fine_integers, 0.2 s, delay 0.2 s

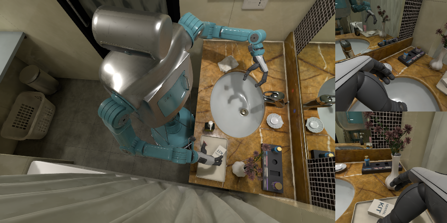R 420 -81 932, 2 61 -79, 100 -4 -1, 89, tips 15 -5 124, 22 99 126, 4 99 125. L 373 343 1010, -4 -71 -71, -99 -9 14, 55, tips 15 -12 125, 21 -82 126, 5 -81 125. Base. Camera 400 -233 1880, -31 18 -93, 77 62 -13
41985,-8089,93190,-18778,-18078,-6385,8915,1461,-539,12443,2165,9894,12567,355,9858,12525,37334,34325,100973,18557,-15992,6181,5478,1542,-1173,12452,2137,-8158,12578,460,-8145,12545,0,0,0

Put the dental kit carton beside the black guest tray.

45705,-9335,88976,-19520,-19389,-4930,9054,1470,-617,12439,2156,9925,12567,361,9959,12515,37306,34321,100988,18553,-15989,6186,5492,1531,-1116,12452,2135,-8174,12579,463,-8148,12541,-1,4,0
